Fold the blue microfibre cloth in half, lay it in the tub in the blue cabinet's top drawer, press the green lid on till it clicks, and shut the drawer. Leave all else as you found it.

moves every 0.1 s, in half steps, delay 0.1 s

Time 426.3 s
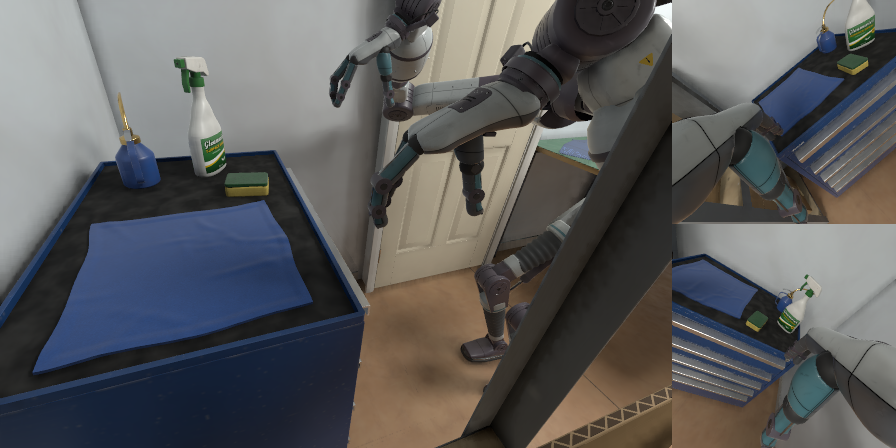C532 R519540470500600500401500485119t521486652i530630654m506630655e561557562 L533552348501600499599499516119t522514652i530370654m506370654e640562304

hold
B500500506
B500500521
B500500539
B500500553
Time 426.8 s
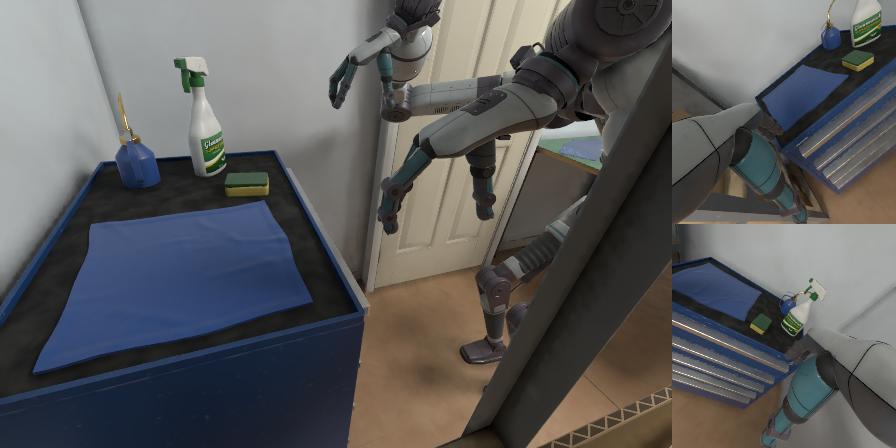C532 R519540463500600499402500481119t521486652i530630654m506630655e559557559 L538552343501600499598499520119t522514652i530370654m506370654e644562303

B500501556
B500501549
B500500533
B500500514
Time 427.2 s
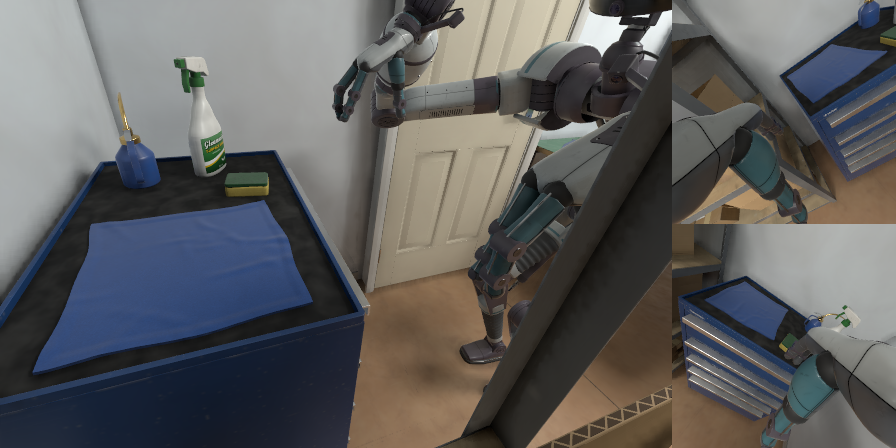C532 R522540435500600500406500466119t521486652i530630654m506630655e546557536 L559552318501600500594499534119t522514652i530370654m506370654e670562296

hold
hold
hold
hold
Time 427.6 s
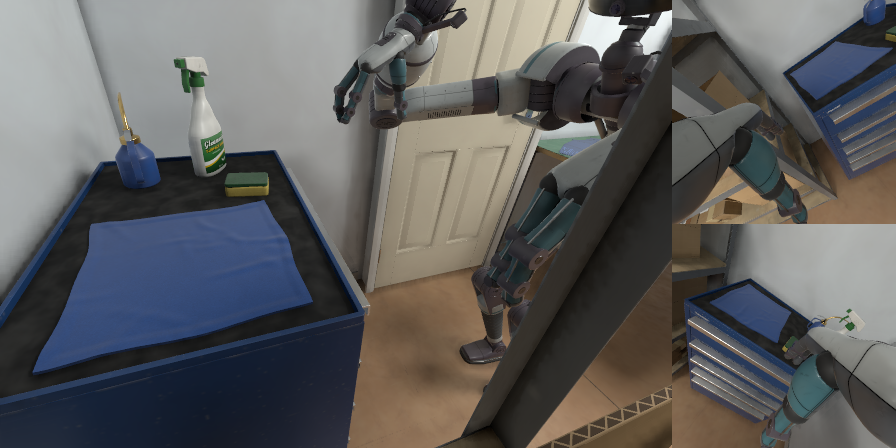C532 R522540434500600500406500465119t521486652i530630654m506630655e545557532 L560552318501600500594499535119t522514652i530370654m506370654e674562296

hold
hold
hold
hold
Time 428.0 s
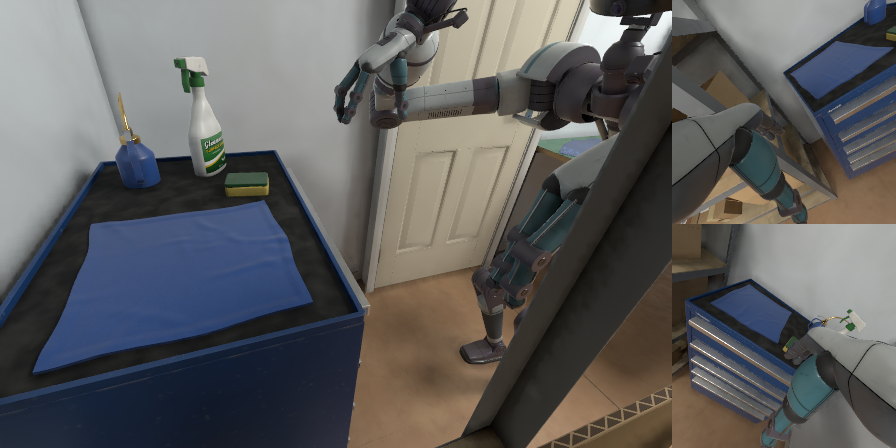C532 R522540434500600500406500465119t521486652i530630654m506630655e545557532 L561552318501600500594499535119t522514652i530370654m506370654e674562295

R500502500 L500502500
Re503498503 Le504496500
Re504494506 Le508492501
R500500500e506492507 L500500500e510488502
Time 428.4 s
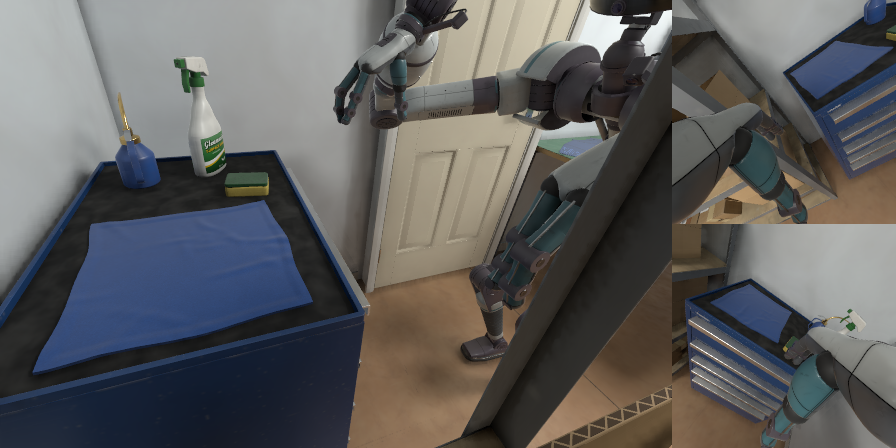C532 R522540434500600500406500465119t521486652i530630654m506630655e545557532 L560552318501600500594499535119t522514652i530370654m506370654e674562295

Re507492509 Le512488503
Re511490511 Le514484504
R500504500e512488514 L500502500e516480502
Re513484516 L500504500e518478503
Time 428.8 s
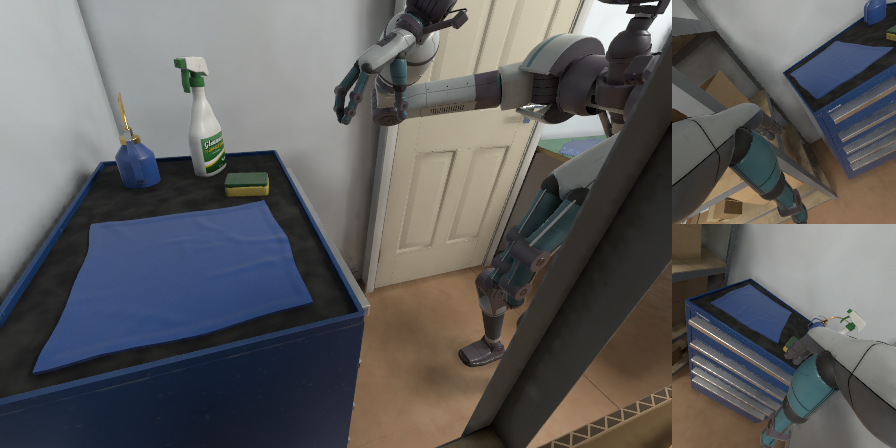C532 R522540434500600500406500465119t521486652i530630654m506630655e546555534 L560552318501600500594499535119t522514652i530370654m506370654e677559296

Re515484517 Le518476503
Re515480517 Le520472504
Re517480516 Le520470504
Re518478518 L501502498e521470507
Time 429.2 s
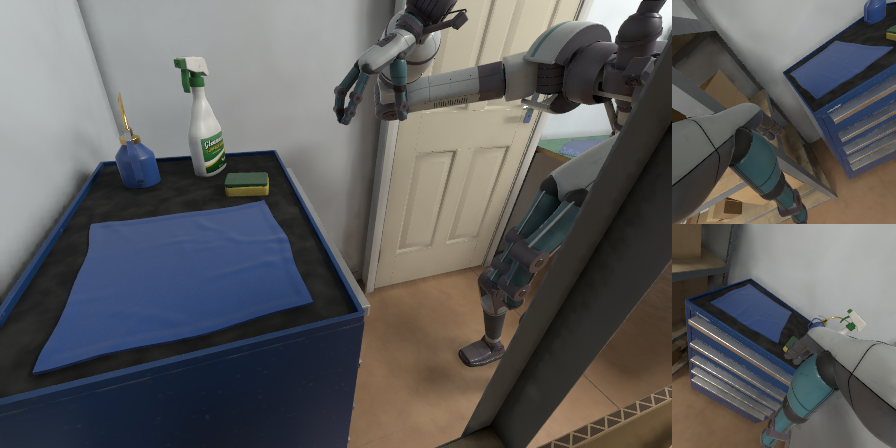C532 R522540434500600500406500465119t521486652i530630654m506630655e549551537 L560552318501600500594499535119t522514652i530370654m506370654e681554297

R500502500e520476519 Le521468507
Re520474519 L500504500e521466507
Re521474517 Le521466507
R500502500e523472518 Le518466508
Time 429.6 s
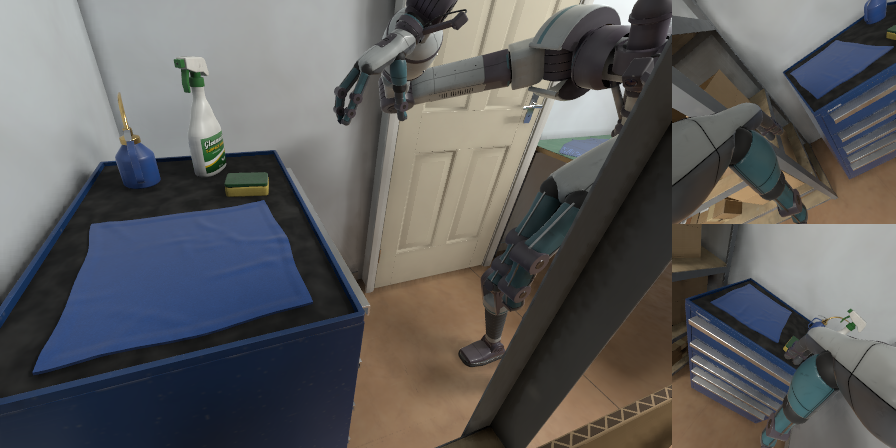C532 R522540434500600500406500465119t521486652i530630654m506630655e553546541 L560553318501600500594499535119t522514652i530370654m506370654e685547298

Re523470518 Le518466509
Re525470517 L500502500500500500500e518466509
Re525468517 Le517464511
Re527466518 L501500498e517462511
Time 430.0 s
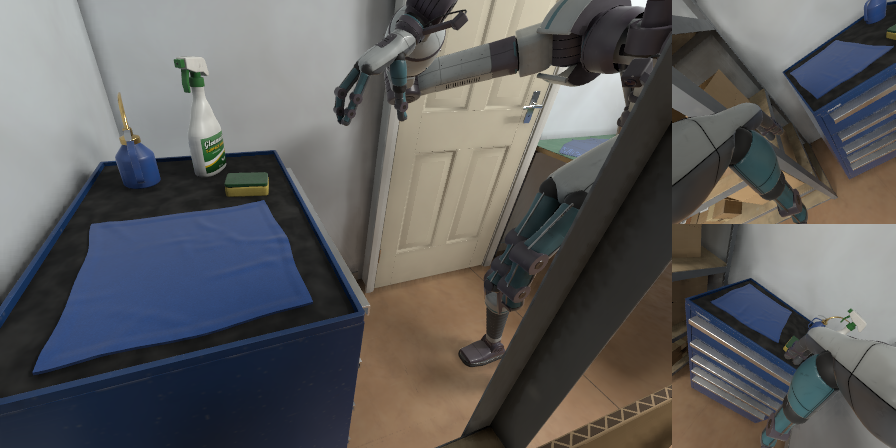C532 R522540434500600500406500465119t521486652i530630654m506630655e558540544 L560553318501600500594499535119t522514652i530370654m506370654e689540300

Re527464518 Le519462512
R502500501e528462516 L500498500e516464513
Re531460515 Le515466515
Re526468511 L500498500e512472514
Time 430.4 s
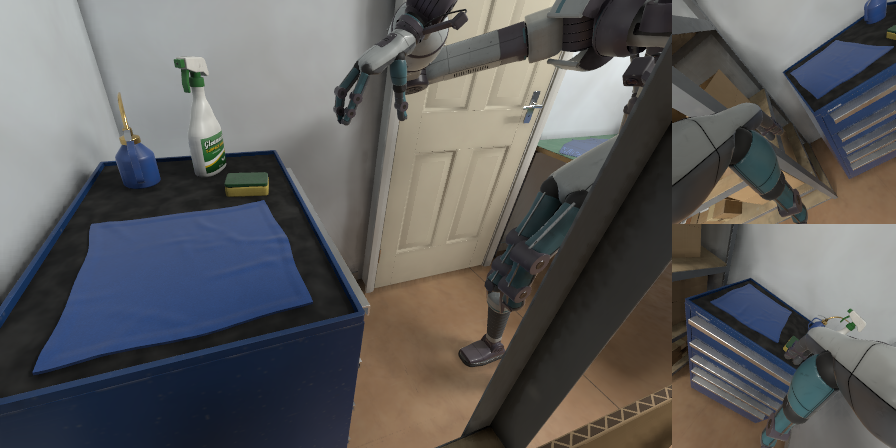C532 R522540434500600500406500465119t521486652i530630654m506630655e565530548 L560552318501600500594499535119t522514652i530370654m506370654e693530303

R500498500e520476508 Le511480511
Re513486505 L500502500
R498494499
R498494499e506490502 L500494500e504490502
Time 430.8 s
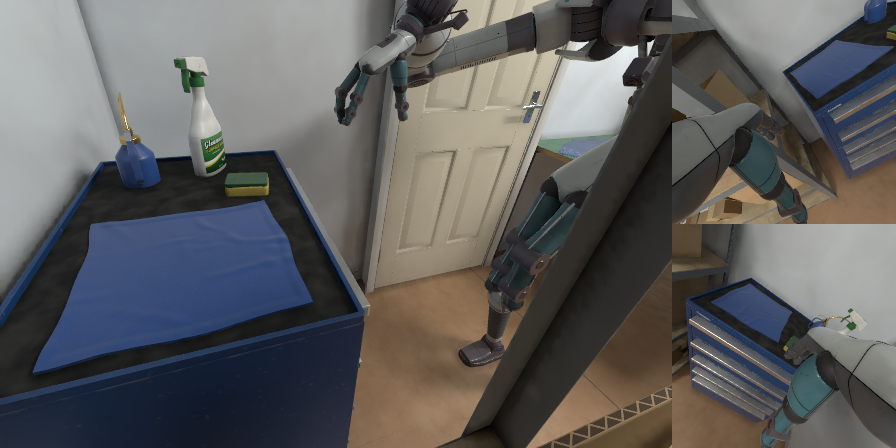C532 R522540434500600500406500465119t521486652i530630654m506630655e568526549 L560552318501600500594499535119t522514652i530370654m506370654e694527305

hold
R500490500
hold
hold
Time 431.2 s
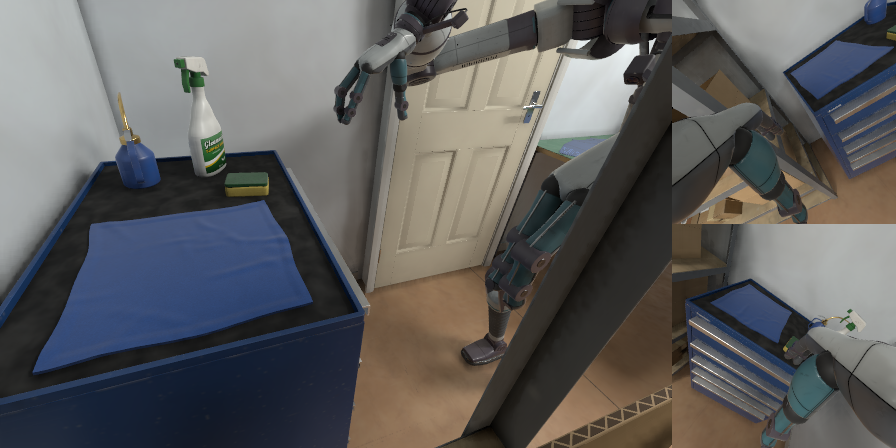C532 R522541434500600500406500465119t521486652i530630654m506630655e569526549 L561553318502600500594499535119t522514652i530370654m506370654e694526305

hold
hold
B496505500
L500498500 B490513500
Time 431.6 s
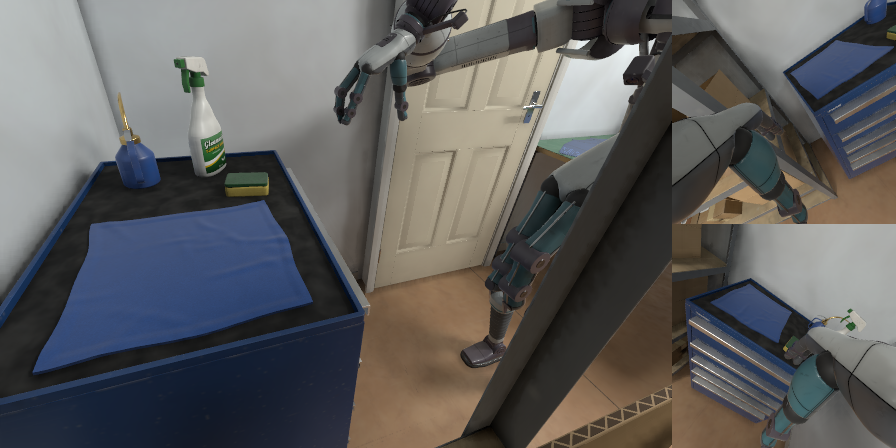C532 R522540434500600500406500465119t521486652i530630654m506630655e570525549 L561552317501600500594499535119t522514652i530370654m506370654e695526304

B485520500
B484522500
B486519500
B492511500
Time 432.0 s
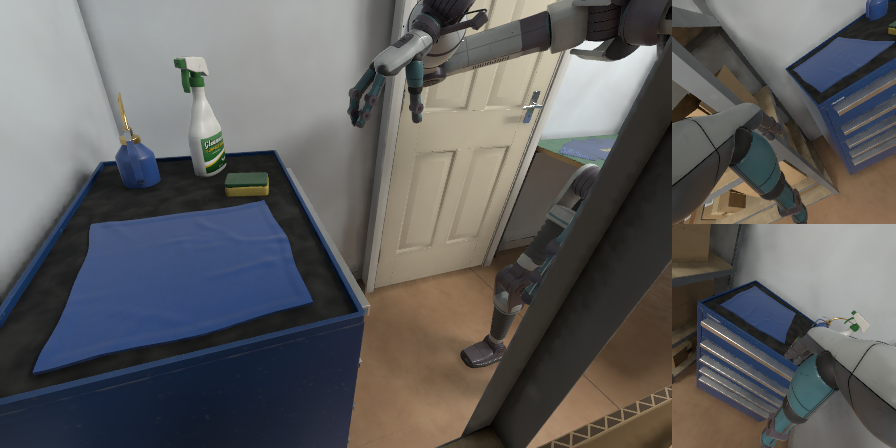C532 R531539428500600500406500465119t521486652i530630654m506630655e576525545 L569552312501600500594499535119t522514652i530370654m506370654e702526300

hold
hold
hold
hold
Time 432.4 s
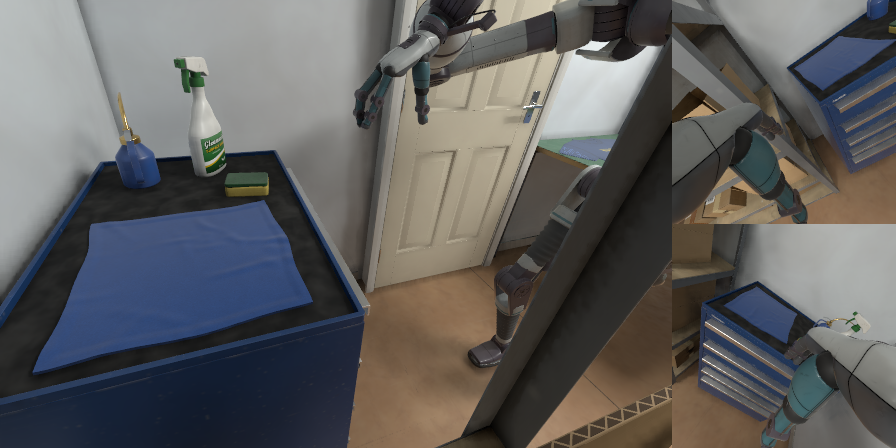C532 R532540428500600500406500465119t521486652i530630654m506630655e579525543 L570552311501600500594499535119t522514652i530370654m506370654e705526298

hold
hold
hold
hold
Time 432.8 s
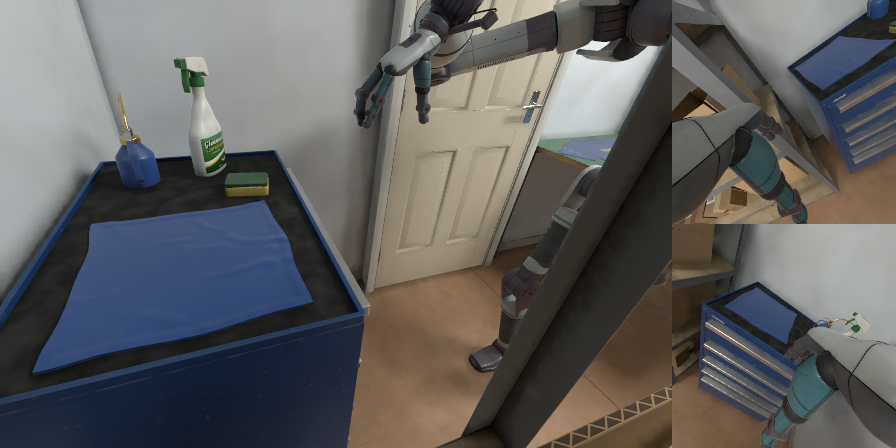C532 R533539427500600500406500465119t521486652i530630654m506630655e579525543 L571552311501600500594499535119t522514652i530370654m506370654e705526298

hold
hold
R520520508494500515500t500502501i500498501m500498500 L505500519501502498500t500498501i500502501m500502500
R536542517490500528500t500505501i500494501m500494500 L507500542502504496500t500495501i500506501m500506500
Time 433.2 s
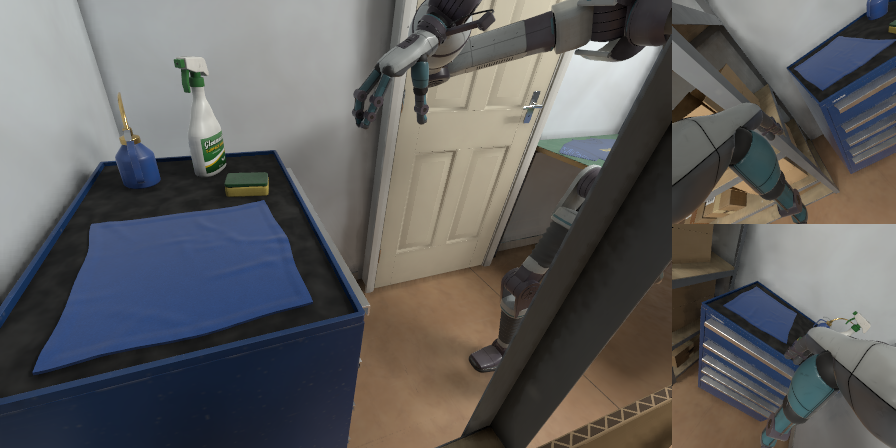C532 R533541427496600499406496465119t521487652i530629654m506630654e580526545 L571552312502600500594498535119t522513652i530371654m506370654e704526299

R546554525488500534500t500508501i500491501m500491500 L507500561502506496500t500492501i500508501m500509500
R546548525485500535500t500510501i500491500m500489500 L504494569500508496500t500490501i500509500m500511500
R547554524485500535500t500511500i500491500m500489500 L504498573500508494500t500489500i500510500m500511500
R545558523485500535500t500511500i500490500m500489500 L505502571503508493500t500489500i500510500m500511500
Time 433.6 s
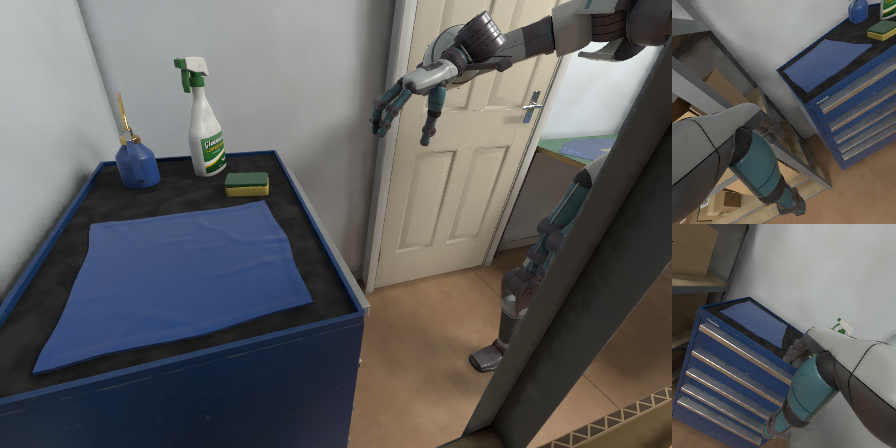C532 R541550432474596491410472467102t522497653i530618655m506619654e588534555 L572552324504600500595496530102t522503653i530381655m506381654e702527299

R542556519485500537500t500511500i500490500m500489500e560540559 L506502570503508493500t499489500i500510500m500511500
R542554519485500537500t500510500i500489500m500489500 L506500570502508494500t499490500i500510500m500511500
R539554521485500535500t500511500i500489500m500489500 L507498572502508494500t500489500i500511500m500511500
R537556520487500536500t500510500i500489500m500489500 L506500574503508493500t500490500i500511500m500511500
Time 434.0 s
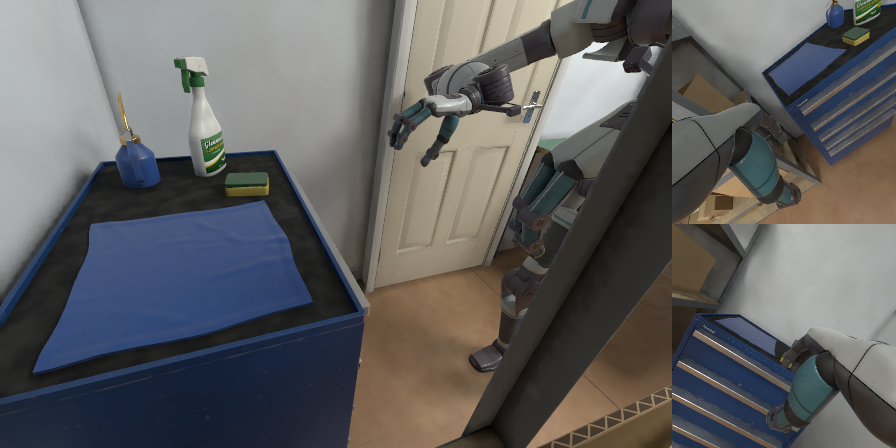C532 R548561435450585481421447471075t522510653i530605655m506605654e601543567 L574552339508600501596492525075t521490653i530394655m506395654e697529301

R534556516487500536500t500510500i500489500m500489500 L505500571501508492500t500490500i500511500m500511500
R532560516485498535500t500509500i500489500m500489500e560542527 L505500571500508494500t500491500i500511500m500511500
R531562515485500537500t500509500i500495500m500495500e558540522 L505500571502508494500t500491500i500511500m500511500e465506511
R529564514487500538500t500507500i500495500m500495500e554542511 L507500572503508493500t500491500i500506500m500505500
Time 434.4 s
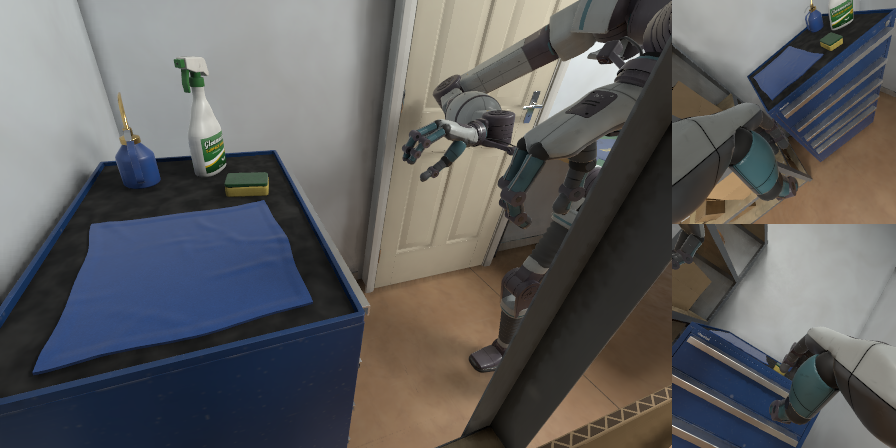C532 R555572439430567474437426477049t522522653i530591655m506591655e614552574 L576552355513599501597487519049t521478653i530409655m506409655e690532304

R525562513487500538500t500505499i500494499m500497499e549540503 L506498570502508494500t500501500i500501500m500501500
R521564511485500535500t500499500i500498500m500499500e544540494 L508502570503508493500t501493499i500507499m500503499
R520564510485500535500t500501500m500499500e536540487 L506500570503508493500t500499500i500502500m500502500
R518564509487500536500t500507499i500496499m500498500e529540477 L504498564502508494500t500499500m499500500
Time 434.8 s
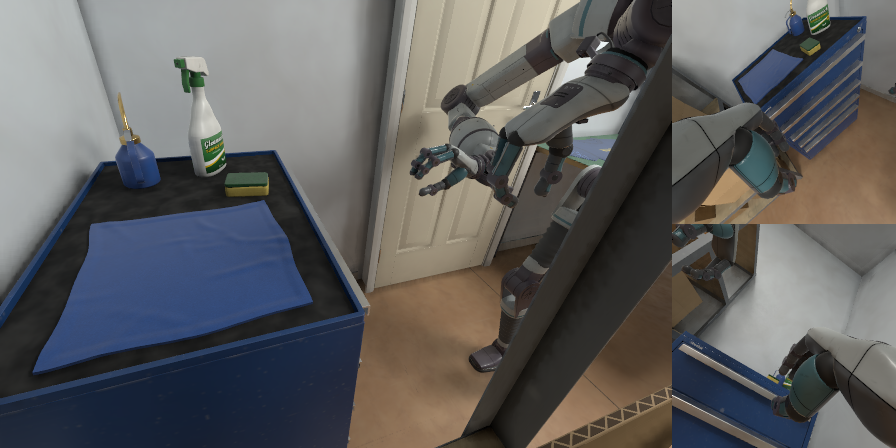C532 R559584441416544469459410485041t522527653i530587654m506589654e624560575 L578552370518598502598482513036t522472653i530416654m506414654e683534308

R517564507487500536500t500501500i501500500m500499500e523542471 L504502554500506496500t500492499i500504499m500503500
R515556506486500533500i500501500e518538466 L504500543502504496500t500498500i500499500m500500501
R511536505492500520500t500497501 L503500523m501500500
R504512502 Lm500499500
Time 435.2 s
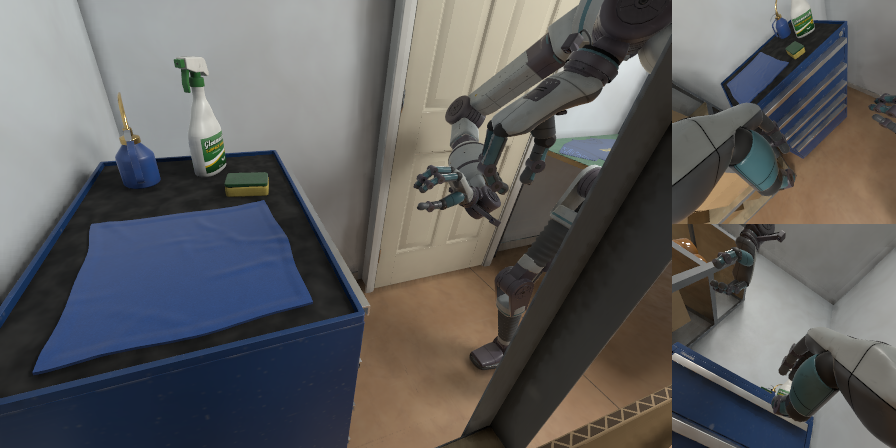C532 R563595442408519465482402494038t521529653i530587654m506587654e629568570 L579552380520598502597479509031t522467653i530417654m506415655e676536312

hold
R500502500 Lt500501500
R500502500500500500500 B501500500
B508503500
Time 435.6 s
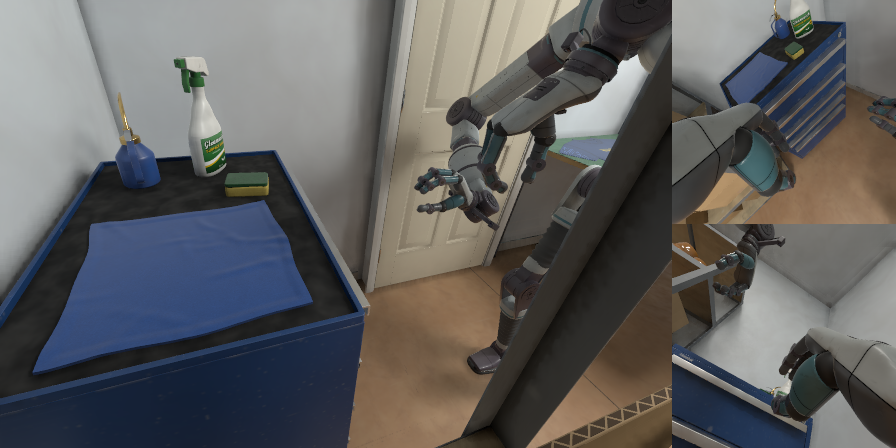C532 R563595442408517466484402494039t521528654i530588654m506587654e629570569 L579552381521598502597479509034t521470653i530415655m506415654e675536312

R498500499 B520508500
B535514500
B546518501
B553521501
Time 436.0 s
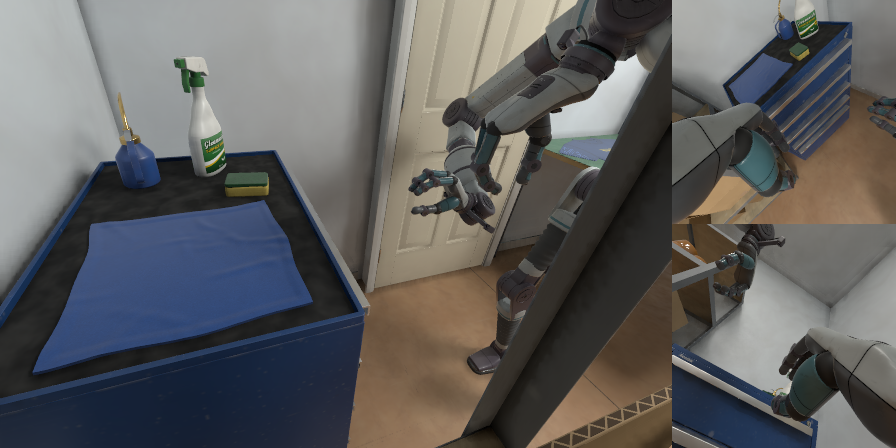C532 R556595436408517465484401494039t521528654i530588654m506587654e623570563 L572551374520598502598480509034t521470653i530415655m506415654e670536307

B554521501
B551520500
B542516500
B530512500
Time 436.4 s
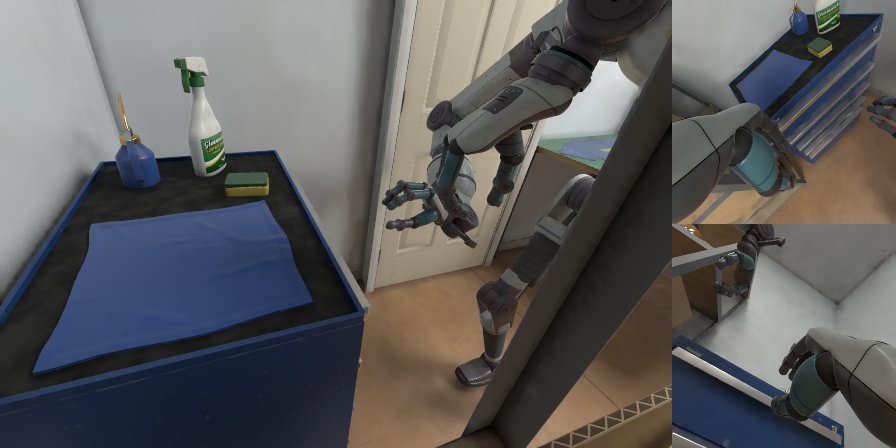C532 R536596418408518465483402494039t521528654i530588654m506587654e605570547 L553552356521598503597479510034t521470653i530415655m506415654e652536291

B515506501
hold
hold
hold
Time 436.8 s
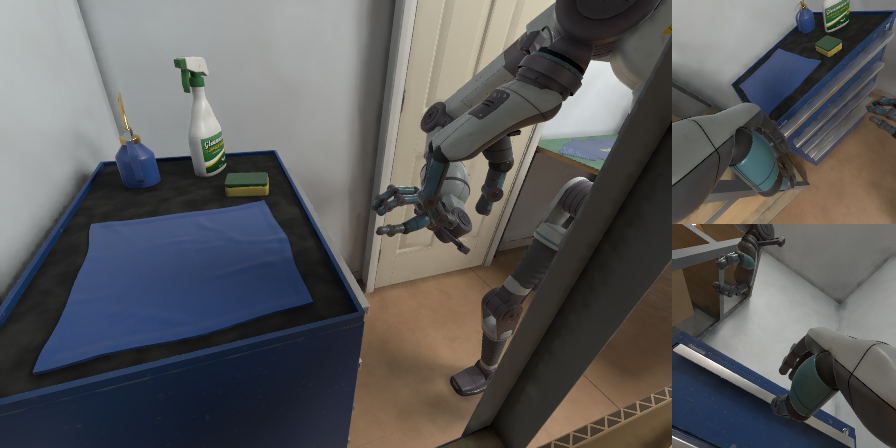C532 R532596414408518465483402494039t521528654i530588654m506587654e598570540 L548552352521598503597479510035t521470653i530415655m506415654e645536284

hold
hold
hold
hold
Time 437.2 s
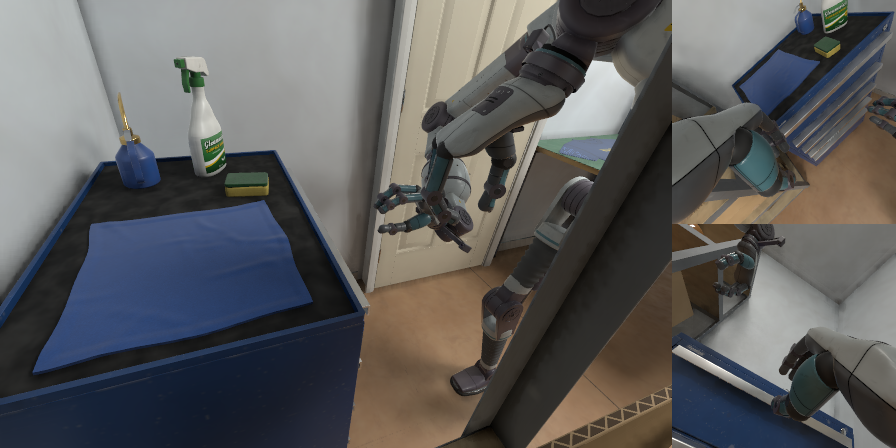C532 R532595414408518465484402494039t521528654i530588654m506587654e599570541 L549552353521598502597479510035t521470653i530415655m506415654e646536285

hold
hold
hold
E500503
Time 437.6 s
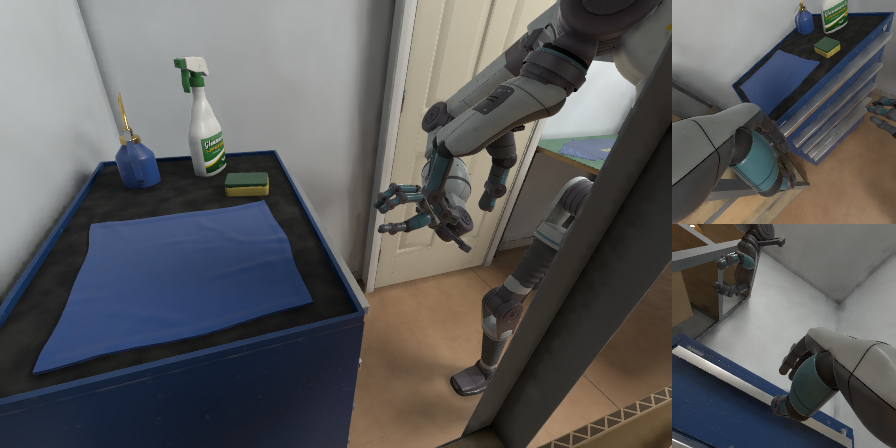C532 R532595415408517465484402494039t521528654i530588654m506587654e599570541 L549552353521598502597479510035t521470653i530415655m506415654e646536285

E499521
E497548
E496572
E496578
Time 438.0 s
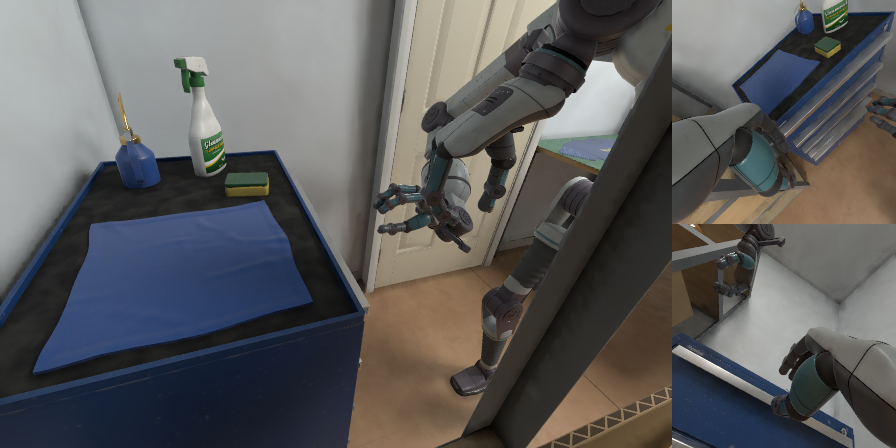C532 R532595414408517465484402494039t521528654i530588654m506587654e599570541 L549552353521598502597479510035t521470653i530415655m506415654e646536285

E497562
hold
hold
hold
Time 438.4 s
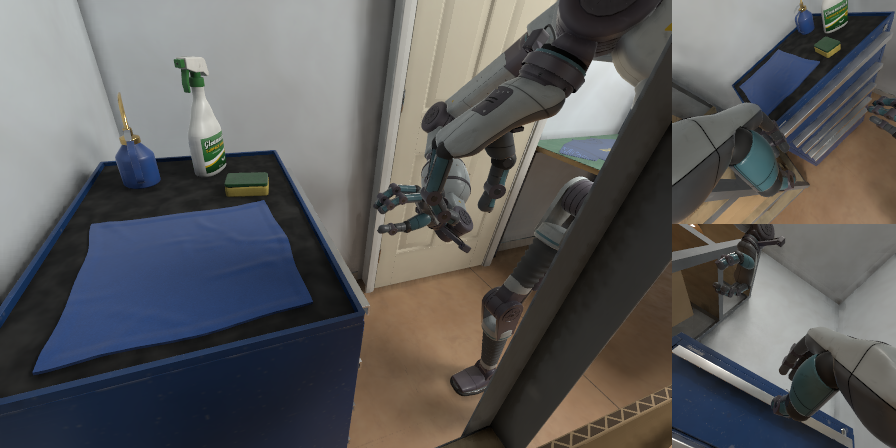C532 R532595414408517465484402494039t521528654i530588654m506587654e599570541 L549552353521598502597479510035t521470653i530415655m506415654e646536285

hold
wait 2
R494500498
R468500487
R438500478500502500500
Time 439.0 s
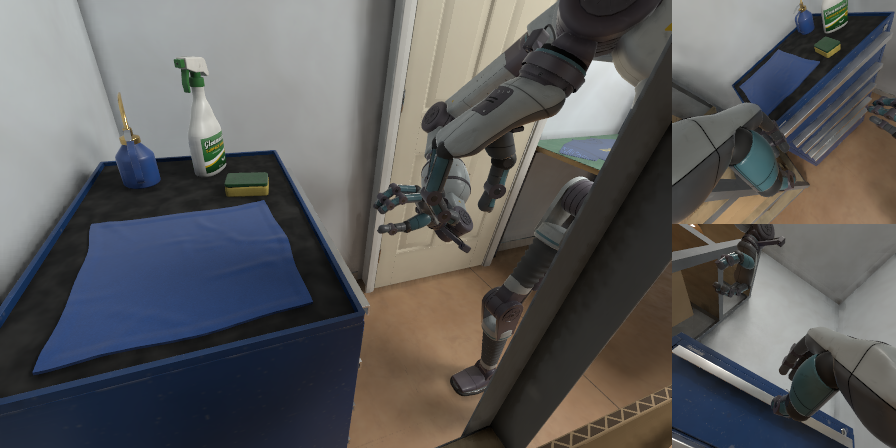C532 R532595414408517465484402494039t521528654i530588654m506587654e599570541 L549552353521598502597479510035t521470653i530415655m506415654e646536285

R414498468
R403500464e461502452
R399500462500502500500e458500449
R404500464e462500449
